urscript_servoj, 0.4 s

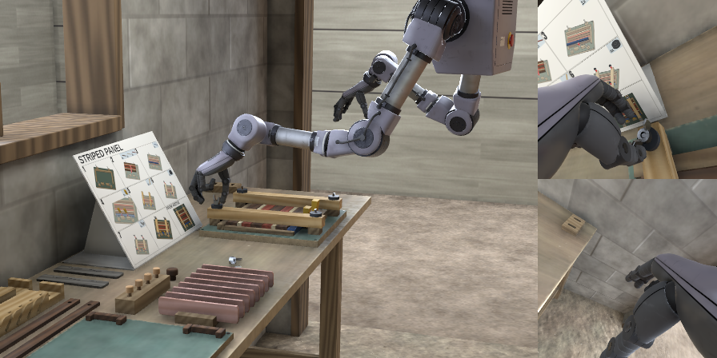R joints 6 20 122 17 -90 10, 480 -340 237, 0 0 -100, 100 0 0, 96, tips 15 -12 123, 26 105 124, 5 106 125, -16 106 122, -40 102 103. L joints 20 11 75 -4 -60 26, 590 401 95, 1 0 -100, -91 -43 0, 42, tips 17 -16 125, 23 -73 125, 5 -73 125, -11 -40 66, -27 -38 59. Torso joints 582. Base. Camera -557 2257 597, 45 -87 -20, -89 -46 1
servoj([0.1050, 0.3481, 2.1326, 0.2967, -1.5644, 0.1826]) # right
rq_move(0) # right
set_thumb([0.015, -0.012, 0.123]) # right
set_index([0.026, 0.105, 0.124]) # right
set_middle([0.005, 0.106, 0.125]) # right
set_ring([-0.016, 0.106, 0.122]) # right
set_little([-0.040, 0.102, 0.103]) # right
servoj([0.3447, 0.1961, 1.3059, -0.0760, -1.0547, 0.4491]) # left
rq_move(144) # left
set_thumb([0.017, -0.016, 0.125]) # left
set_index([0.023, -0.073, 0.125]) # left
set_middle([0.005, -0.073, 0.125]) # left
set_ring([-0.011, -0.040, 0.066]) # left
set_little([-0.027, -0.038, 0.059]) # left
set_torso([0.582])
set_base([0.000, 0.000, 0.0000])

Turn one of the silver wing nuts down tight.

servoj([0.1072, 0.3470, 2.1311, 0.2962, -1.5647, 0.1817]) # right
servoj([0.4114, 0.1949, 1.1936, -0.1377, -1.0357, 0.5409]) # left
rq_move(184) # left
set_thumb([0.012, -0.021, 0.124]) # left
set_ring([-0.012, -0.040, 0.065]) # left
set_base([0.000, 0.000, 0.0001])
